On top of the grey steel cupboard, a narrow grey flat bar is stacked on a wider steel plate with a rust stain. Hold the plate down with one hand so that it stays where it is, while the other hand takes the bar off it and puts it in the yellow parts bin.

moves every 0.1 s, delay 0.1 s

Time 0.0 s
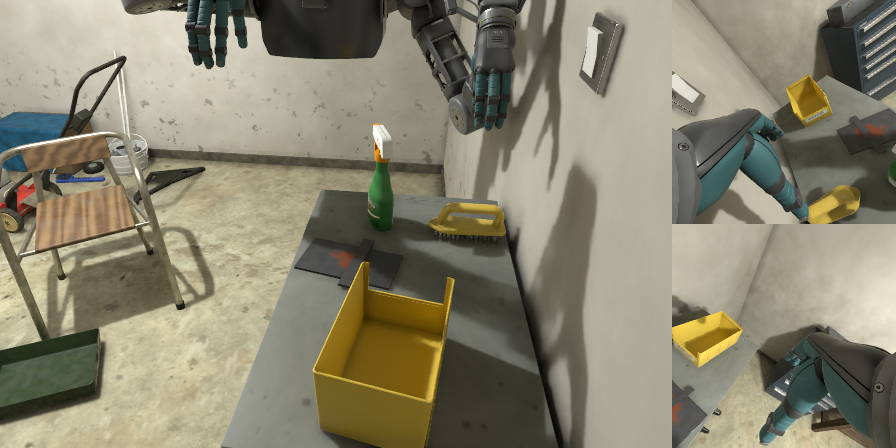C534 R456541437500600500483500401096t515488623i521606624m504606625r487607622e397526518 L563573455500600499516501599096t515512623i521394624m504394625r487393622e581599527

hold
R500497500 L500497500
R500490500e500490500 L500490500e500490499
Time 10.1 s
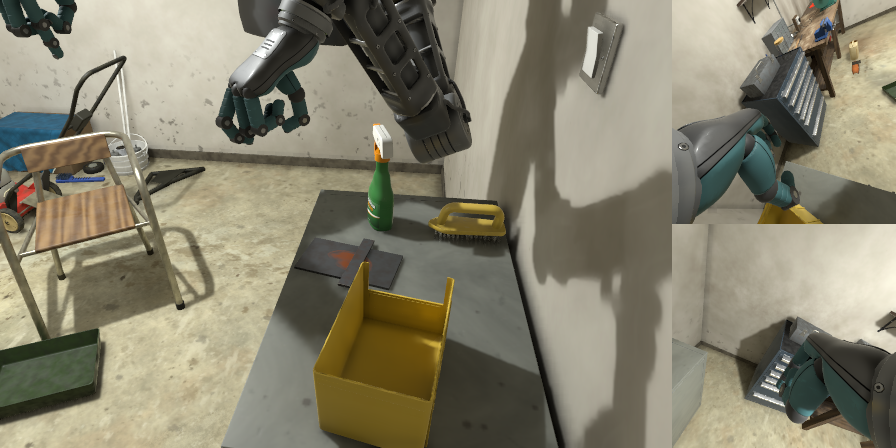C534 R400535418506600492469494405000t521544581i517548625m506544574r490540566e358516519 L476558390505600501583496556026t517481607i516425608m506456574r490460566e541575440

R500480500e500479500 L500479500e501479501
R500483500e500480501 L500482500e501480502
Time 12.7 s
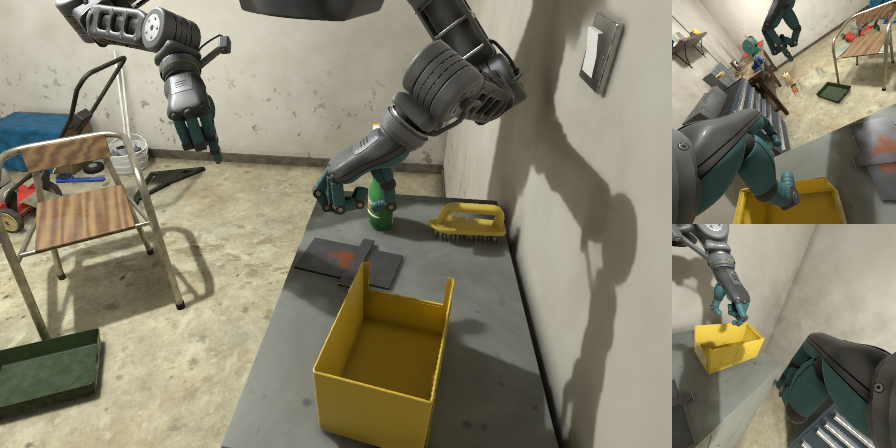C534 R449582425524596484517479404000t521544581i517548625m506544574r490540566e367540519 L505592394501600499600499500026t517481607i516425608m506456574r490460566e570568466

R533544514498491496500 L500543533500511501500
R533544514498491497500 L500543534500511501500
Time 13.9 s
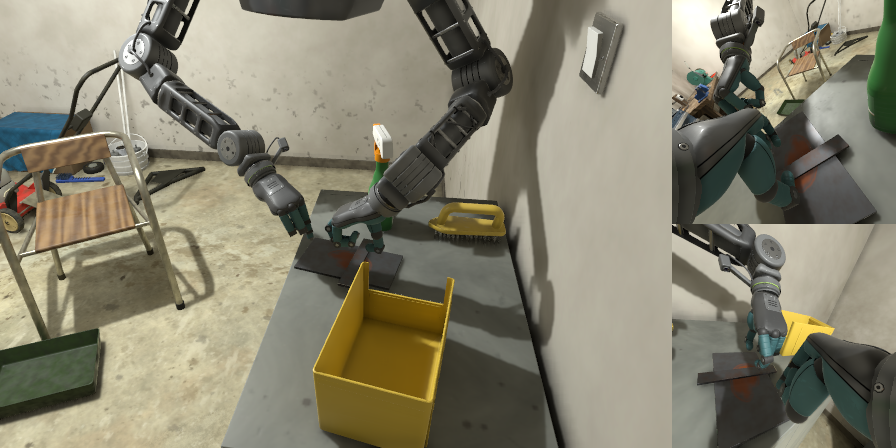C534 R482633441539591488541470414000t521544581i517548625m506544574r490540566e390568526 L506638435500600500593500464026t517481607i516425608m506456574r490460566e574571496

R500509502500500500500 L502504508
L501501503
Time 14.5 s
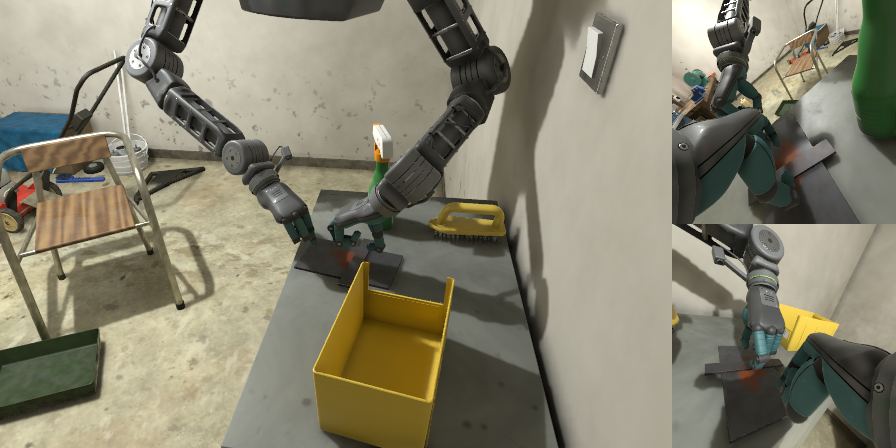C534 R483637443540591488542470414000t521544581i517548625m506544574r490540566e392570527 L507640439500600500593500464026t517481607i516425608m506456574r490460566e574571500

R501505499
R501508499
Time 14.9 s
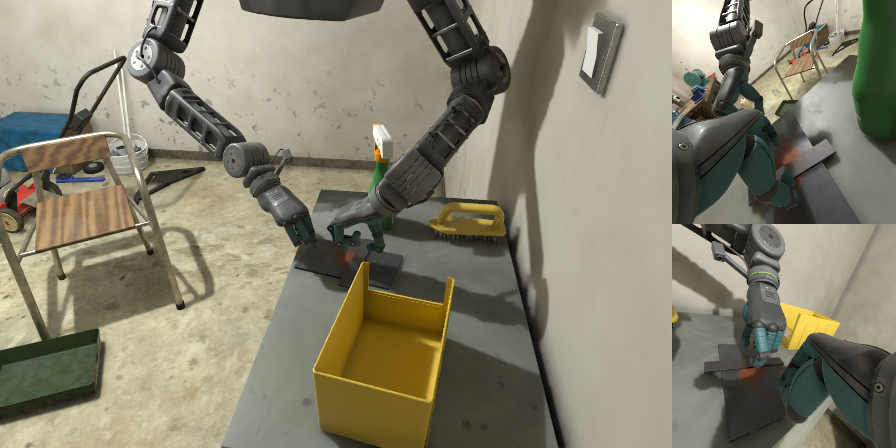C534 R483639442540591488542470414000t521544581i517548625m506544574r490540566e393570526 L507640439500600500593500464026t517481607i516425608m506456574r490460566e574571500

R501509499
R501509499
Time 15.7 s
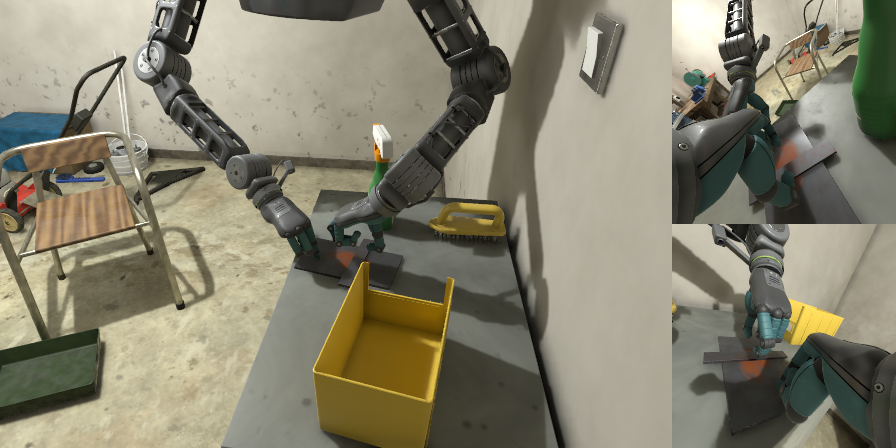C534 R484645441540591487542470414000t521544581i517547624m506544574r490540566e397571525 L507640439500600500593500464026t517481607i516425608m506456574r490460566e574571500

hold
Ri500498500
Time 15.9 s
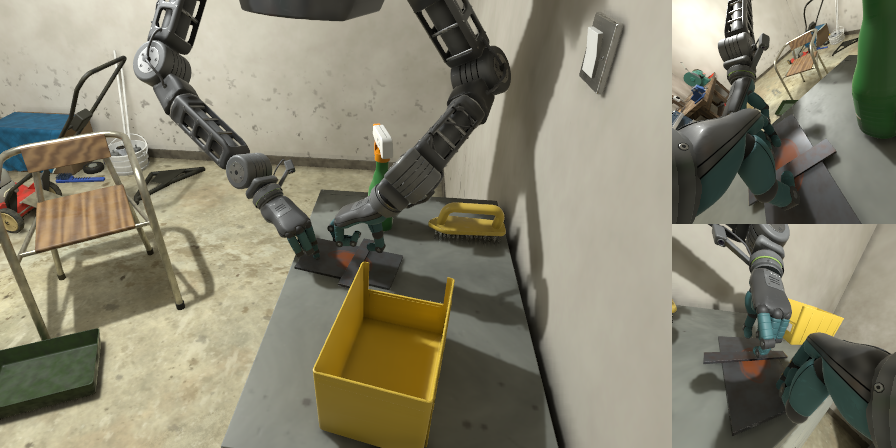C534 R484644442540591488542470414000t521544581i517548625m506544574r490540566e396571525 L507640439500600500593500464026t517481607i516425608m506456574r490460566e574571500

hold
Ri500499500
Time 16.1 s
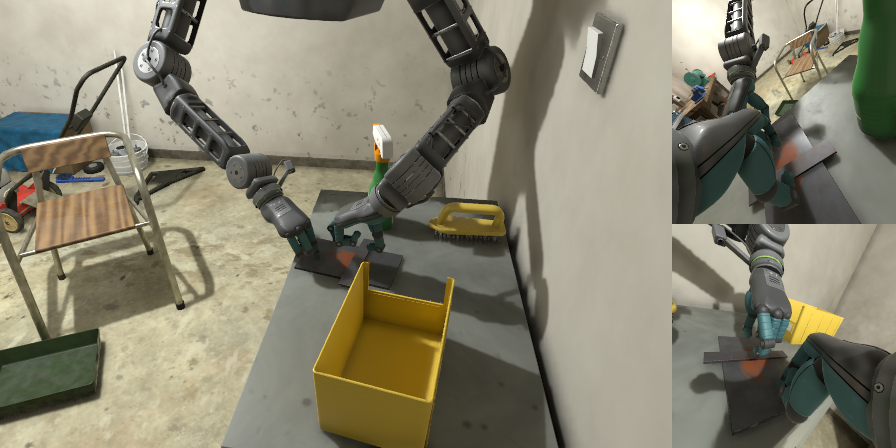C534 R484644441540591488542470414000t521544581i517548625m506544574r490540566e396571525 L507640439500600500593500464026t517481607i516425608m506456574r490460566e574571500

R500501500i500501500 L500502499
R500502500i500502501 L500504499
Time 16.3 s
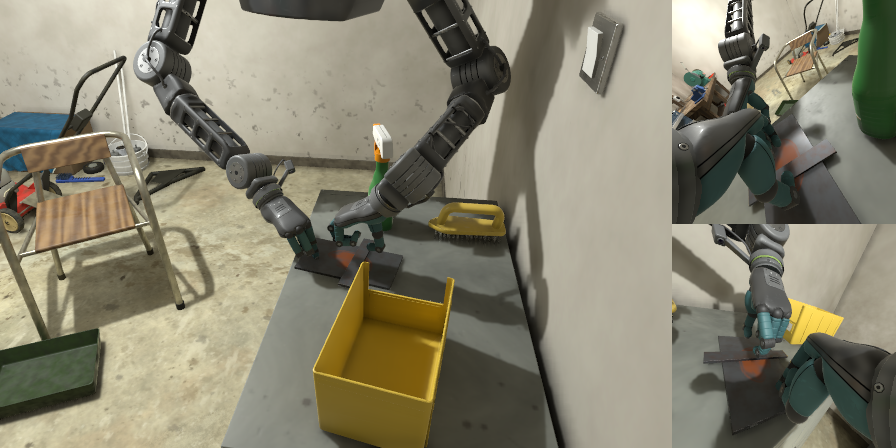C534 R484645442540591488542470414000t521544580i517546624m506544574r490540566e396571525 L507640439500600500593500464026t517481607i516425608m506456574r490460566e574571500

Ri500501500 L500505498
Ri499502501 L500506498
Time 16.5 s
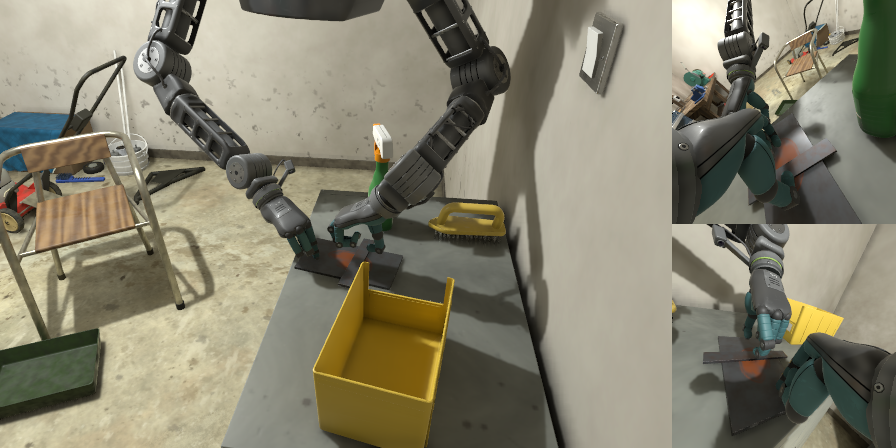C534 R484644441540591488542470414000t521544581i518546624m506544574r490540566e396571525 L507641439500600500593500464026t517481607i516425608m506456574r490460566e574571500

R500503501 L500506498
L500506499
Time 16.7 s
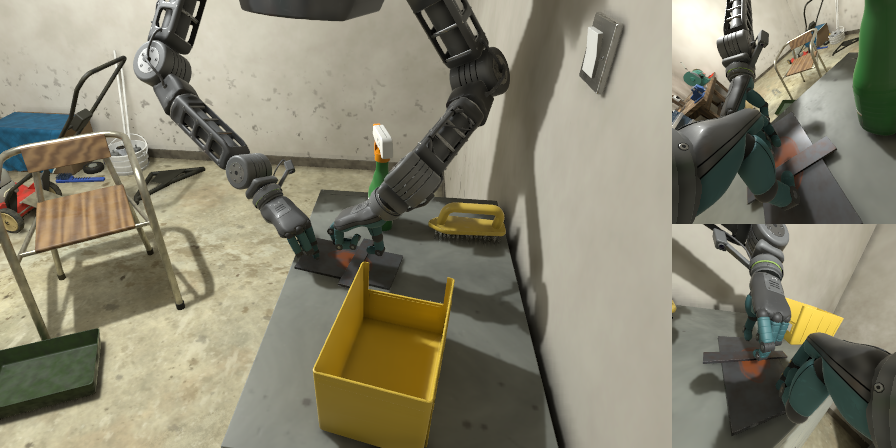C534 R484644441540591488542470414000t521544581i518546624m506544574r490540566e396571525 L507642438500600500593500464026t517481607i516425608m506456574r490460566e573571499

L501505499
Ri499503501 L501505498
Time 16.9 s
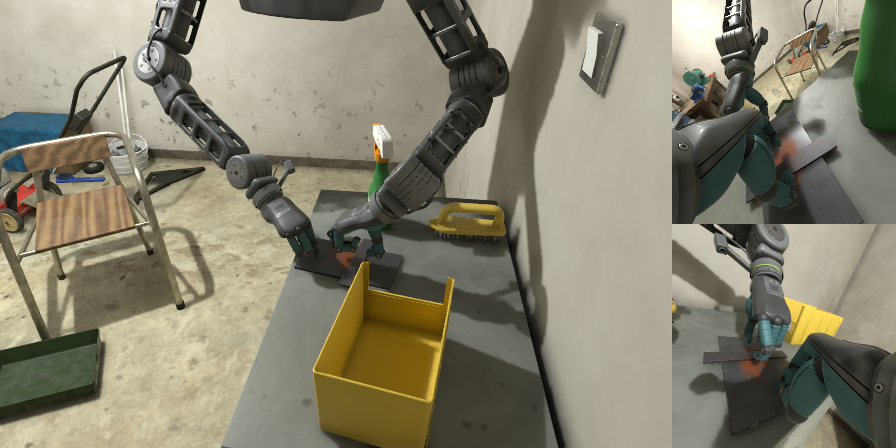C534 R484645441540591488542470414000t521544581i517546624m506544574r490540566e396571526 L507643438500600500593500464026t517481607i516425608m506456574r490460566e573572499

L500505498
Ri499504501 L500505499
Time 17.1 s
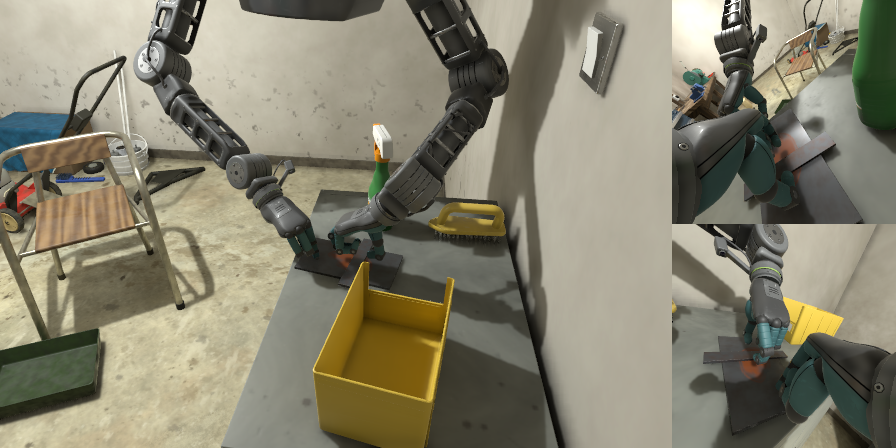C534 R484645441540591488542470414000t521544581i517546624m506544574r490540566e396571526 L507644438500600500593500464026t517481607i516425608m506456574r490460566e573572498

L500505500
L500505500
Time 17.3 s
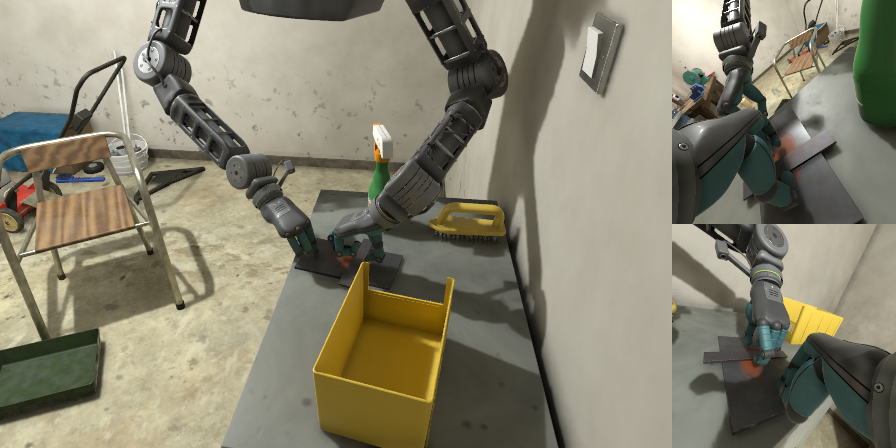C534 R484645441540591488542470414000t521544581i517547624m506544574r490540566e396571526 L507645438500600500593500464026t517481607i516425608m506456574r490460566e572572498

Ri499505501 L500505500
L500505500
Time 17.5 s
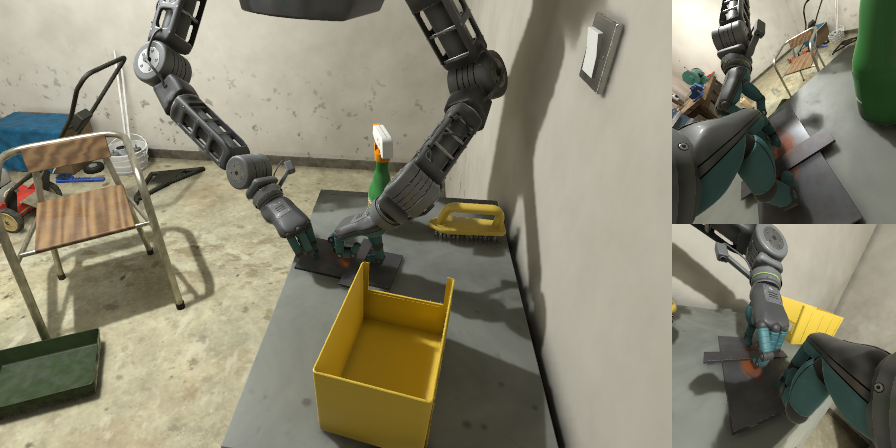C534 R484645441540591488542470414000t521544580i517546624m506544574r490540566e397571526 L507646438500600500593500464026t517481607i516425608m506456574r490460566e572572498

L500505500
L500505500
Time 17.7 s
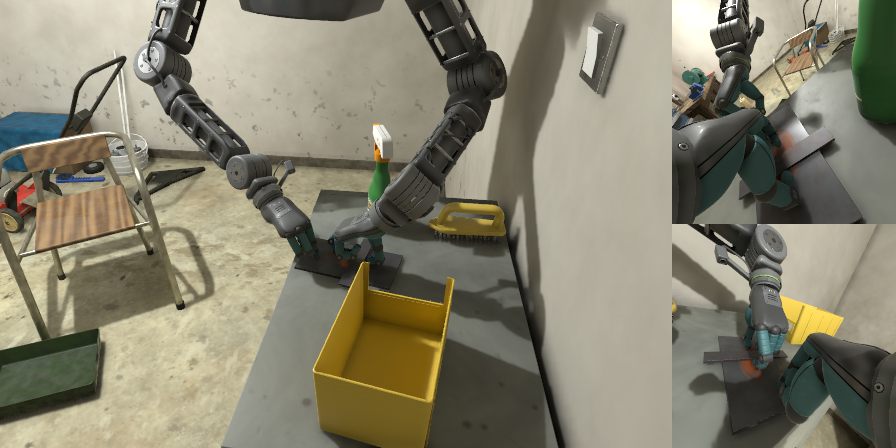C534 R484645441540591488542470414000t521544580i517546624m506544574r490540566e397571526 L507647438500600500593500464026t517481607i516425608m506456574r490460566e572573498

Ri499506502 L500500500
hold
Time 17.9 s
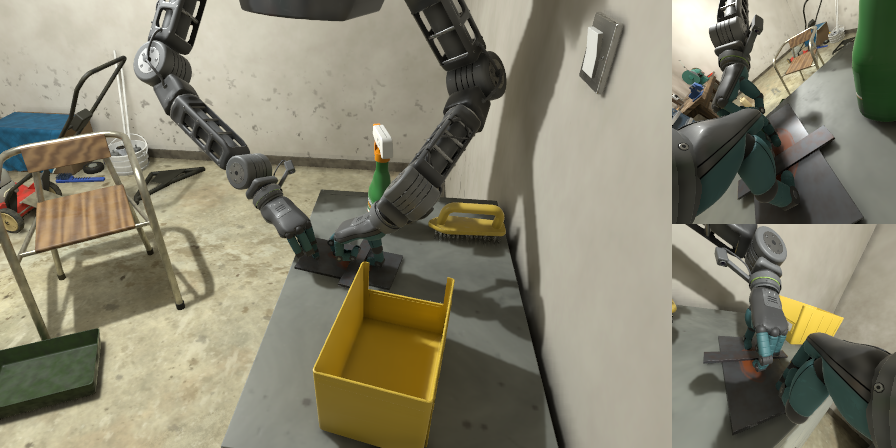C534 R484645441540591488542470414000t521544580i517546624m506544574r490540566e397571526 L507648437500600500593500464026t517481606i517425607m506456574r490460566e572573498

hold
L501500500
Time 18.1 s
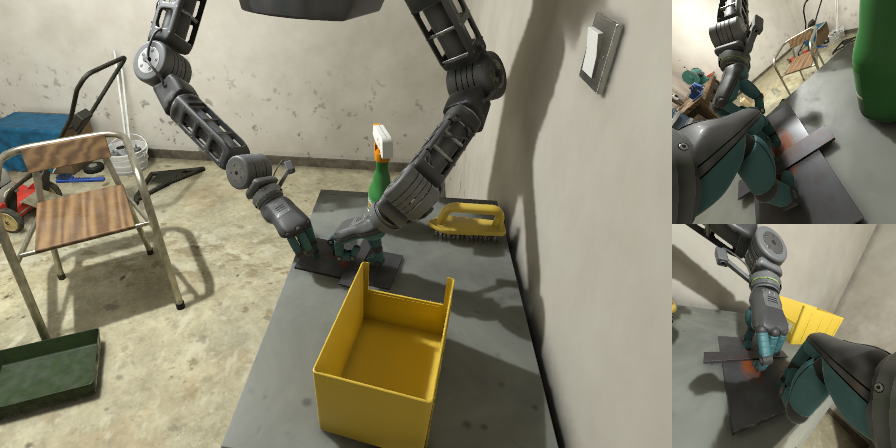C534 R484645442540591488542470414000t521544580i517548625m506544574r490540566e396571526 L507648438500600500593500464026t517481607i517425608m506456574r490460566e572573498

Ri499504501
hold
Lt500499500i500501500
R500503500 Lt500495500i500505500
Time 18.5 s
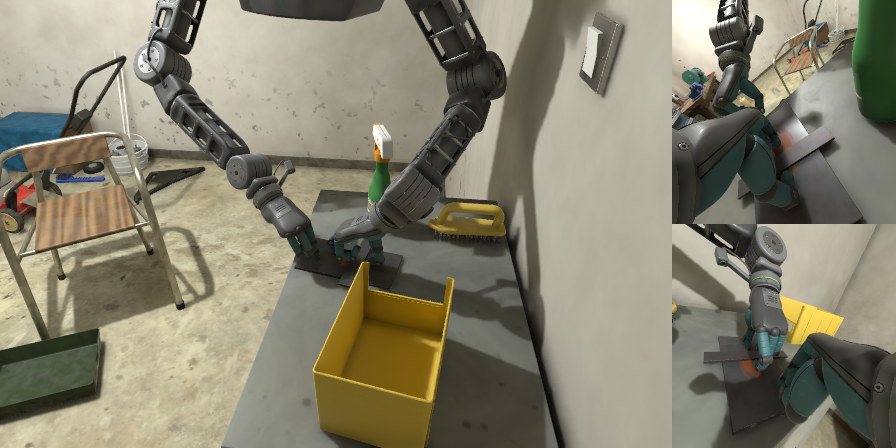C534 R484645441540591488542470414000t521544580i517549625m506544574r490540566e396571526 L507648437500600500593500464026t517481607i517425608m506456574r490460566e572573498

hold
Ri499503501 Li500505500
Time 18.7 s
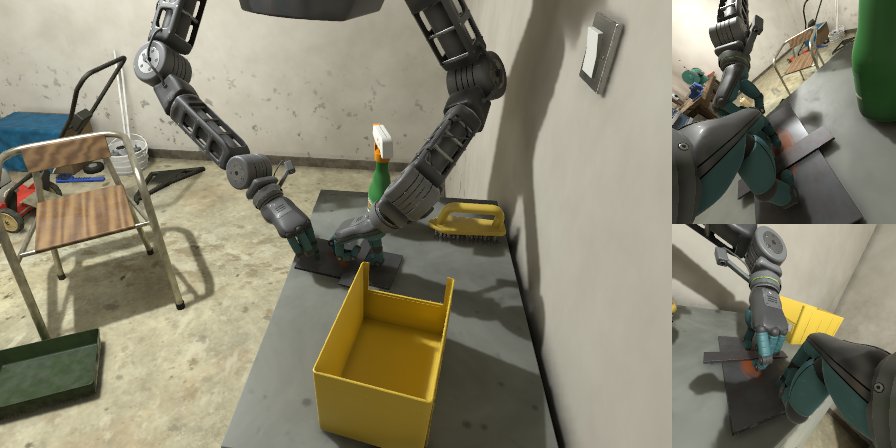C534 R484645441540591488542470414000t521544580i517549625m506544574r490540566e397571526 L507648437500600500593500464022t517479607i517428608m506456574r490460566e572573498

Li500505500
Li500505500
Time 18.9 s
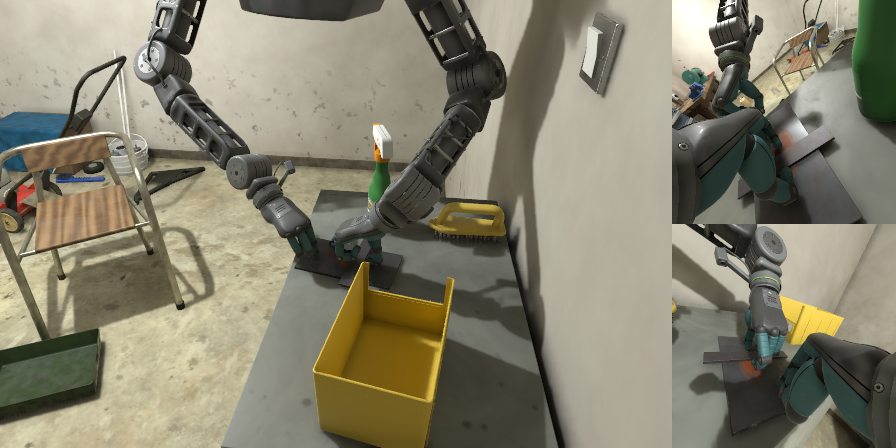C534 R484645441540591488542470414000t521544580i517549625m506544574r490540566e397571525 L507648437500600500593500464018t517477607i517430608m506456574r490460566e572573498

Lt501498500i501505500
Ri500502501 Lt501497500i501505500
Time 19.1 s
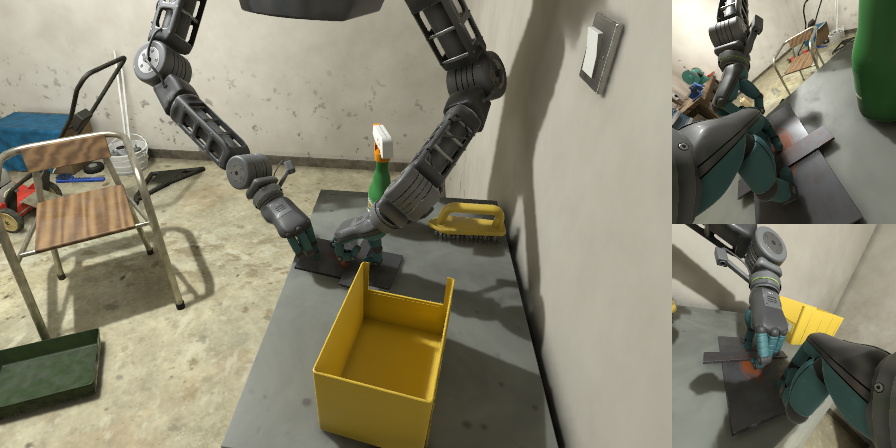C534 R484645441540591488542470414000t521544580i517549625m506544574r490540566e397571526 L507648437500600500593500464016t517476607i517434608m506456574r490460566e572573498

Lt501496500i501505500
Lt500496500i500505500
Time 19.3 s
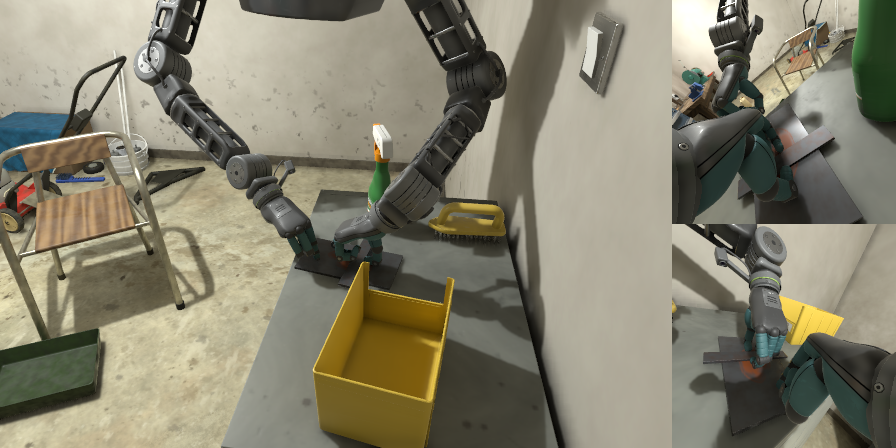C534 R484645441540591488542470414000t521544580i517549625m506544574r490540566e397571526 L507648437500600500593500464013t517475607i518437608m506456574r490460566e572573498

Ri500501500 Lt500500499i500501499
R500503501 Lt500497498i501503498m500500499r500500499
Lt500493497i501507496m500500497r500500497
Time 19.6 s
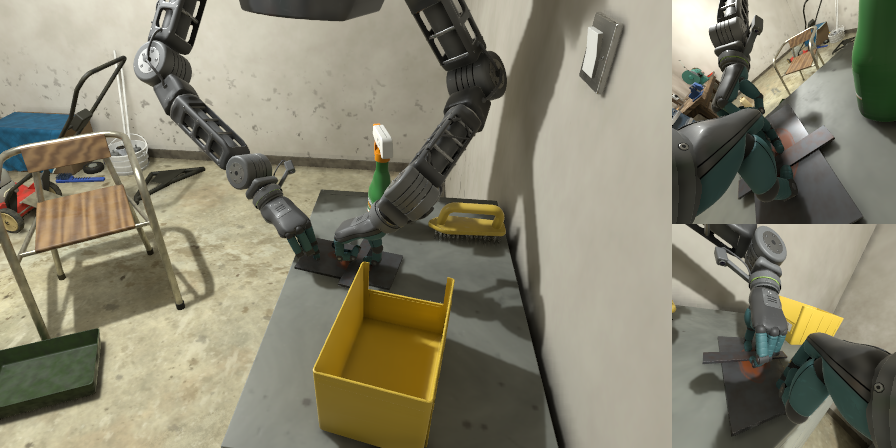C534 R484645441540591488542470414000t521544580i517549625m506544574r490540566e397571526 L507648437500600500593500464012t517474607i518438608m506456574r490460566e572573498

Ri499500500 Lt500495498i501505498
Lt500495498i501506497m500500497r500500497
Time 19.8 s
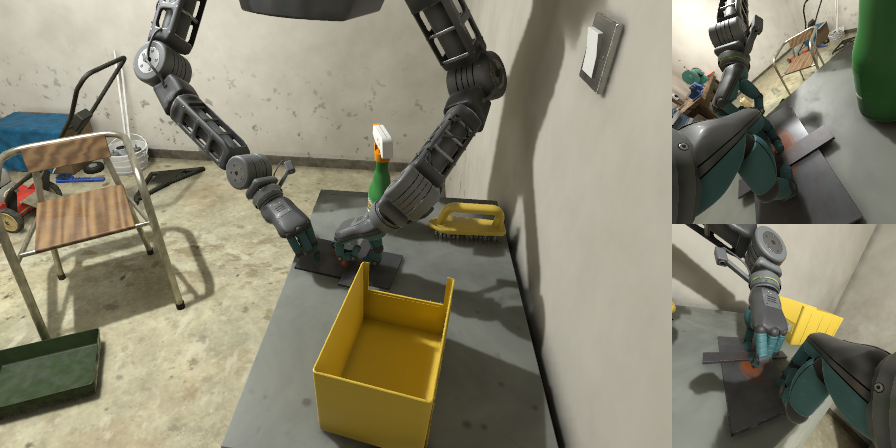C534 R484645441540591487542470414000t521544580i517549625m506544574r490540566e397571525 L507648437500600500593500464011t518473607i518437608m506456573r490460565e572573498

Li501507496m500500497r500500497
Ri500499500 Lt500495497i501508496m500500497r500500497
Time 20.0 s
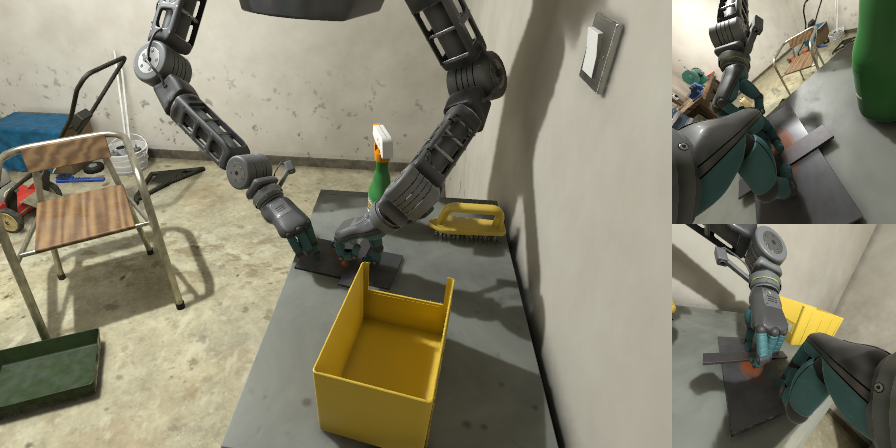C534 R484644441540591488542470414000t521544580i517549625m506544574r490540566e397571525 L507648437500600500593500464011t518472607i518437608m506456571r490460563e572573498

Ri500498500 Lt500494497i501509496m500500497r500500497
Ri500499500
